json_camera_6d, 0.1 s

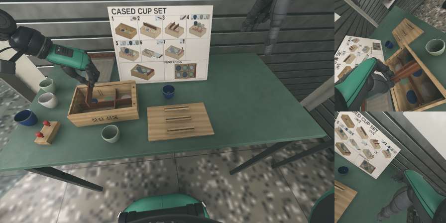R 225 -188 348, -2 59 81, -10 -80 58, 96, tips 15 -12 123, 21 106 124, 4 106 125, -13 107 122, -28 104 102. L -272 -102 478, -5 46 89, -98 17 -14, 0, tips 15 -41 124, 24 -54 126, 7 -55 125, -10 -41 59, -20 -37 55. Base. Camera 1258, 2 -59 -81
{"right": {"position": [0.225, -0.188, 0.348], "rotation": [-0.994, 0.075, -0.075, -0.105, -0.805, 0.584], "gripper": 0.096, "thumb": [0.015, -0.012, 0.123], "index": [0.021, 0.106, 0.124], "middle": [0.004, 0.106, 0.125], "ring": [-0.013, 0.107, 0.122], "little": [-0.028, 0.104, 0.102]}, "left": {"position": [-0.272, -0.102, 0.478], "rotation": [0.213, 0.872, -0.440, -0.976, 0.167, -0.142], "gripper": 0.000, "thumb": [0.015, -0.041, 0.124], "index": [0.024, -0.054, 0.126], "middle": [0.007, -0.055, 0.125], "ring": [-0.010, -0.041, 0.059], "little": [-0.020, -0.037, 0.055]}, "base": [0.000, 0.000, 0.000]}

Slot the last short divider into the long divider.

{"right": {"position": [0.225, -0.188, 0.349], "rotation": [-0.994, 0.074, -0.075, -0.105, -0.804, 0.585], "gripper": 0.096, "thumb": [0.015, -0.012, 0.123], "index": [0.021, 0.106, 0.124], "middle": [0.004, 0.106, 0.125], "ring": [-0.013, 0.107, 0.122], "little": [-0.028, 0.104, 0.102]}, "left": {"position": [-0.279, -0.100, 0.485], "rotation": [0.173, 0.883, -0.436, -0.984, 0.131, -0.123], "gripper": 0.000, "thumb": [0.017, -0.061, 0.116], "index": [0.021, -0.044, 0.122], "middle": [0.006, -0.045, 0.120], "ring": [-0.010, -0.041, 0.059], "little": [-0.020, -0.037, 0.056]}, "base": [0.000, 0.000, 0.000]}
